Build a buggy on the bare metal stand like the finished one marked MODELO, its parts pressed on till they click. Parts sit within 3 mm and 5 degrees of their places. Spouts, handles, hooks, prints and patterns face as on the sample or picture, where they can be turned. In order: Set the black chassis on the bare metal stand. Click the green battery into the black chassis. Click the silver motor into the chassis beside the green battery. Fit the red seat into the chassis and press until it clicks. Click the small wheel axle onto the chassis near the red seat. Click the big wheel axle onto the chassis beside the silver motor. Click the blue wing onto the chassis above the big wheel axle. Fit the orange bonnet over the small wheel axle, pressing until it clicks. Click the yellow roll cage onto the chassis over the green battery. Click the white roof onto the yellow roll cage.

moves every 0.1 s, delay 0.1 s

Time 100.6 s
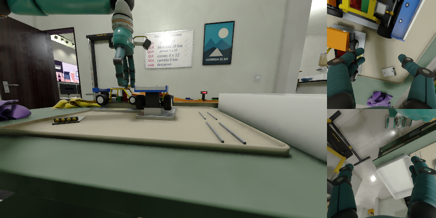C509 R575438236500600501418500557126t500425646i512574647m488574647e591409168 L464493338500600501512501401077t500548645i512454647m488454647e391447311 E534509

L450520478499486500500
L451520478499486501500
L457519481500487501500
L466518485500490500500
L479517491499494500500
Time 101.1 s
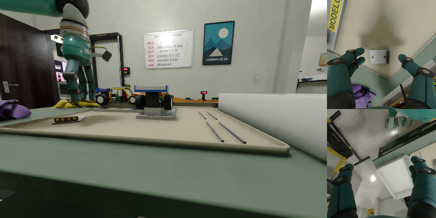C509 R575438236500600501417500557126t500425646i512574647m488574647e591409169 L439503327500600501537500407077t500548645i512454647m488454647e375454284 E534509

L491515496e497504490
L498509500500500501500
hold
hold
hold
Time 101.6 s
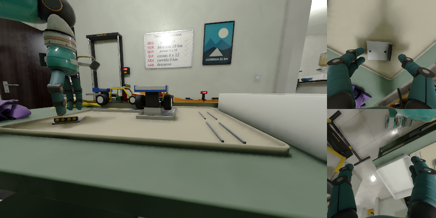C509 R575438236500600501417500557126t500425646i512574647m488574647e591409169 L435509325500600500540500408077t500548645i512454647m488454647e374455281 E534509

hold
L499506502
L498512504500499500500t500496500i500504500m500504500
L499513503t500495500i500503500m500503500
L500510501t500485499i500510499m500511499
L500506500t500497500i500502500m500503500
